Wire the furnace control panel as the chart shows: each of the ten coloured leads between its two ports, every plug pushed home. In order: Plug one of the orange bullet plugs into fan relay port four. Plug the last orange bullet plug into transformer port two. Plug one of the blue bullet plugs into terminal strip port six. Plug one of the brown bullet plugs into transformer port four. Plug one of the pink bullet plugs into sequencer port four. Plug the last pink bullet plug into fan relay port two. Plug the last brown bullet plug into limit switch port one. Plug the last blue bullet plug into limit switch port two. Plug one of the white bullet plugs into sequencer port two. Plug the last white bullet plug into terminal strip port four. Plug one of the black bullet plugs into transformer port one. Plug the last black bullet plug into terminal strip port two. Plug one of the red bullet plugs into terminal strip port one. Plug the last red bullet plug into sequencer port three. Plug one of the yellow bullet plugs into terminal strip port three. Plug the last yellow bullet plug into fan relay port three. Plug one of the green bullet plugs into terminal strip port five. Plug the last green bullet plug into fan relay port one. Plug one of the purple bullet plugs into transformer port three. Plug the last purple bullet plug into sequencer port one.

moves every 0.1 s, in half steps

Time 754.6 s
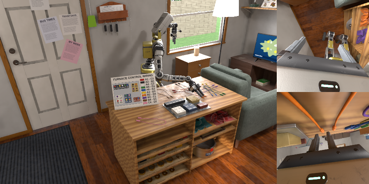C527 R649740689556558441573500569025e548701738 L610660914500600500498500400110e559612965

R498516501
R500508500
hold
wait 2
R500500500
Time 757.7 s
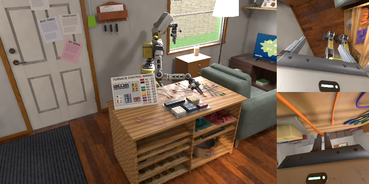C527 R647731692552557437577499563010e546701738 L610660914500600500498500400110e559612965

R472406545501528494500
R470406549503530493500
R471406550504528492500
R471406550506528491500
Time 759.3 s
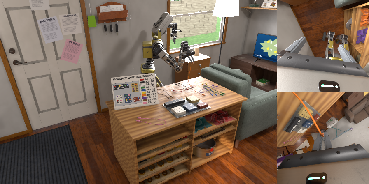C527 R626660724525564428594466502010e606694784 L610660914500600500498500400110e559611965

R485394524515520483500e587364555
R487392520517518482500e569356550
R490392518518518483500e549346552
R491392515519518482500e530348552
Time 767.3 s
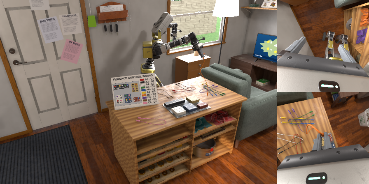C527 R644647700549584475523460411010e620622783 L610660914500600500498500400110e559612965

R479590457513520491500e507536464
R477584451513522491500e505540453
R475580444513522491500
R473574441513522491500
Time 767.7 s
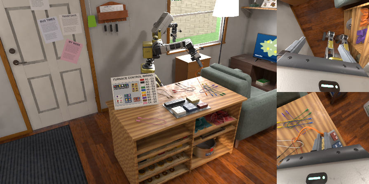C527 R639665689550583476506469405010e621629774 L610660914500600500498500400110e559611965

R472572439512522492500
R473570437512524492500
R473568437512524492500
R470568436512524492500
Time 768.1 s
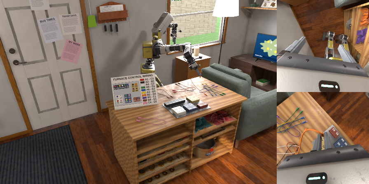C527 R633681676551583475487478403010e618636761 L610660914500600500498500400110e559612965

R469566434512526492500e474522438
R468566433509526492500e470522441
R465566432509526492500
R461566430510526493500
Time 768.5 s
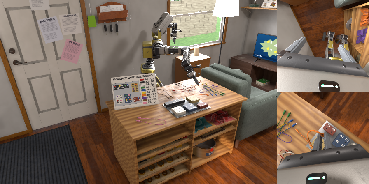C527 R626696661551582472468488406010e612641747 L610660914500600500498500400110e559612965

R458564429510526493500
R455564429510528493500
R453566428508528494500
R454570434507524496500
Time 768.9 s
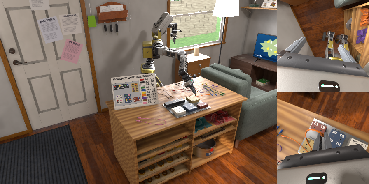C527 R617710646548582469449497414010e600650733 L610660914500600500498500400110e559612965

R462572446504520495500
R476564468502514496500
R491550487
R499536498
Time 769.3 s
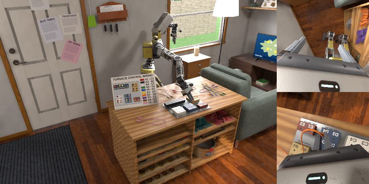C527 R612723638547581466441500419010e589659726 L610660914500600500498500400110e559612965

R498524501
R501514502
hold
hold
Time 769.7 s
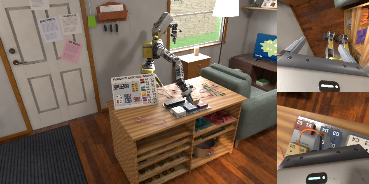C527 R612727638547581465441500419010e588661726 L610660914500600500498500400110e559612965

hold
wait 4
R502502499
hold
R500500500
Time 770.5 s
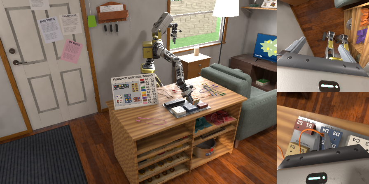C527 R612727638547581466441500419010e588662726 L610660914500600500498500400110e559612965

hold
R500502500
R500506500
R500510500
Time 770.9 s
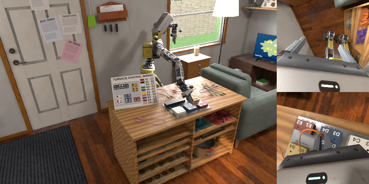C527 R612728638547581466441500419010e588662726 L610660914500600500498500400110e559612965

R500512500e493500493
R500516500
R500520500
R500526500
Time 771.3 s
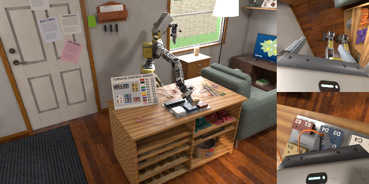C527 R612730638548581465441500419010e586663725 L610660915500600500498500400110e559611965

R500530500
R500530500
hold
R498522501
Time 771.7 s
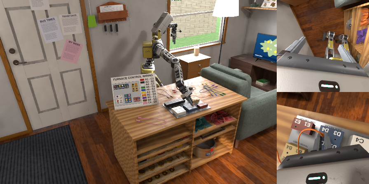C527 R612731638549580464441500419010e585664725 L609660915500600500498500400110e559612965

R498514501
R498510501
R498508501
hold
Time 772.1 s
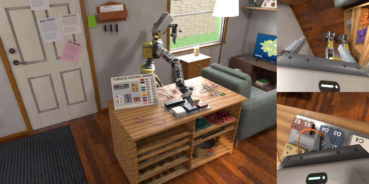C527 R612731638548581465441500419010e586664725 L610660914500600500498500400110e559612965

hold
R500502500500500500500
hold
hold
hold
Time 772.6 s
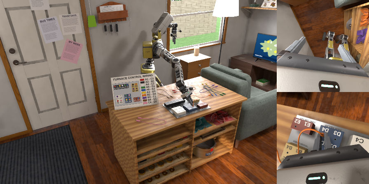C527 R612731638548580465441500419010e586664725 L610660914500600500498500400110e559612965

R499502498500500500515
R499502498500500500510
hold
hold
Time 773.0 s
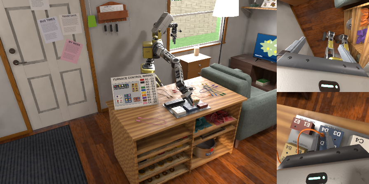C527 R612732638548580465441500419020e586664725 L610660914500600500498500400110e559612965

R498488504501500502500
R488454510502500503500
R481422518
R476402521
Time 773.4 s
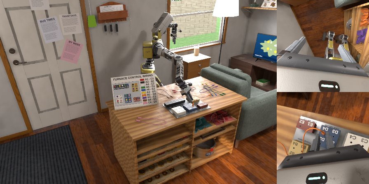C527 R609720640547581466441500419020e592658727 L610660914500600500498500400110e559611965

R478404522501502502500
R489418524504510507500e539448522
R503440527509520511500
R520470530513528513500
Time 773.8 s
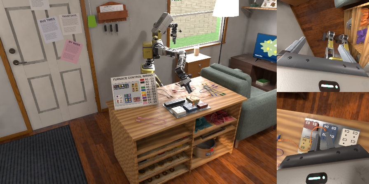C527 R607704645539585465433500426020e601647733 L610660914500600500498500400110e559612965

R534494533514530514500
R536504533517532515500
R536504533517532515500
R538504535518532512500
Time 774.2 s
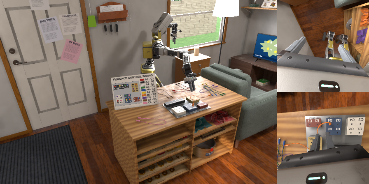C527 R615704653521593468417500444020e608648741 L610660914500600500498500400110e559612965

R538504535519532511500
R536504533521532510500
R536504533520532508500
R536502533519532507500
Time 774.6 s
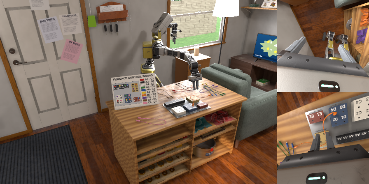C527 R623705660507597479406500465020e610649743 L610660914500600500498500400110e559612965

R538502535521532506500
R535502535522534505500
R533504536522534505500
R530502542521532503500
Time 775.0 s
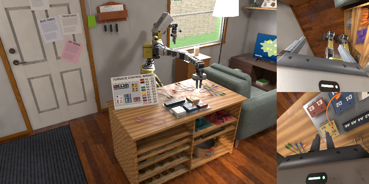C527 R631706668500600494401499489020e607649740 L610660914500600500498500400110e559612965

R528502549522532500500
R524502551522532497500
R524502551522532497500
R526504550522532497500
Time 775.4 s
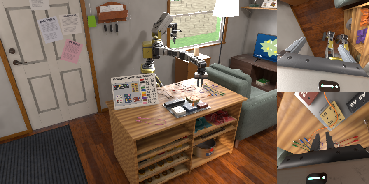C527 R636706679501600510401500514020e607648740 L610660914500600500498500400110e559612965

R528504549521532496500
R529502543520532494500e505490504
R531502540522532493500
R533502536522532493500
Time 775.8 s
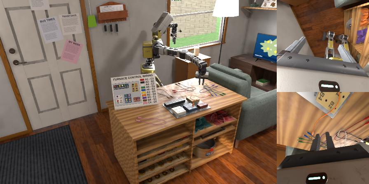C527 R642707689509597524407500537020e608647741 L610660914500600500498500400110e559611965

R536504533521532491500
R541502530519532490500
R544502526518532488500
R545504521517532486500
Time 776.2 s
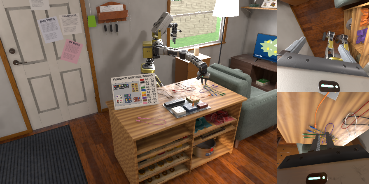C527 R650707694522592533417500556020e608647741 L610660914500600500498500400110e559611965

R547508517517532486500
R549512513516532487500
R547518512514532486538
R542526516513532484500
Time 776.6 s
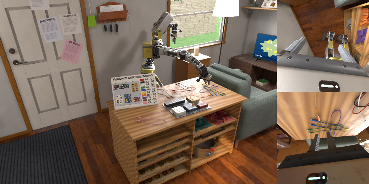C527 R661711698541583536435499576041e608649742 L610660914500600500498500400110e559611965

R533534517512532482500e519502526
R522540515511532481500
R513544513511532481500
R509548511510532482500
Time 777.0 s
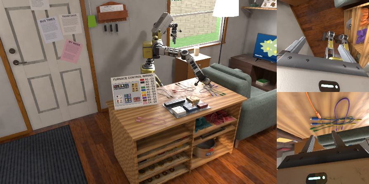C527 R666720701561573531455499589058e612650747 L610660914500600500498500400110e559612965

R507550507508530483500
R505548504506526484500
R501542502504520488500
R500532500e499526506
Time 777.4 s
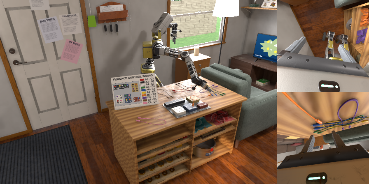C527 R667729702573565522472499596058e613655750 L610660914500600500498500400110e559612965

R501520502e499524506
Re501516504
R500502500
hold
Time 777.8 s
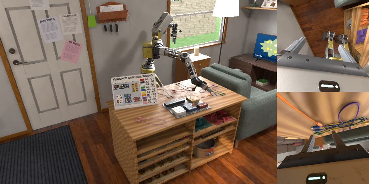C527 R667731702573565522471499596058e613658751 L610660914500600500498500400110e559612965

hold
hold
R504508499499500496479
R511516498502500492500
R512524497503502493500e487538494
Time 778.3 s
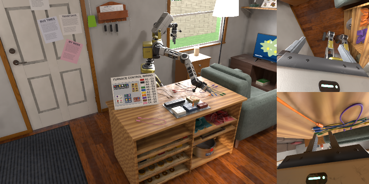C527 R668733702575562522472500596037e612660749 L610660914500600500498500400110e559612965

R512526497503502493500e484546498
R513532501502500492500e481550496
R511534498502500492500e475548490
R506528498e478536493
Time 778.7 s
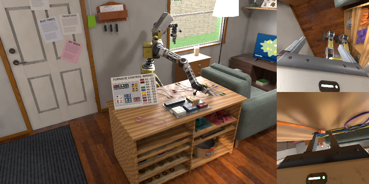C527 R671740702578558523472499596037e608671748 L610660914500600500498500400110e559612965

R502518499e486522497
R503510501
R500506500
hold
hold
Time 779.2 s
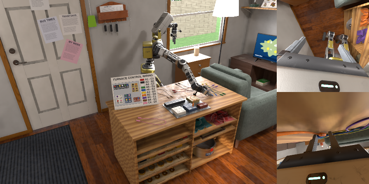C527 R671742702578558523472500596037e605674747 L610660914500600500498500400110e559612965

hold
R500500500500500500463
hold
hold
hold
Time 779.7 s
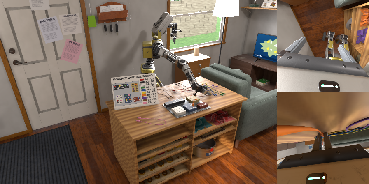C527 R671742702578558523472500596010e606674747 L610660914500600500498500400110e559612965

hold
hold
R500474500497500507500
R500448500496498515500
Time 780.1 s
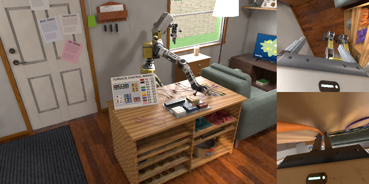C527 R671740702577559523472500596011e607672749 L610660914500600500498500400110e559612965

R498434501493498526500
R494432499490496533500
R493432497490496535500
R492432496489496538500
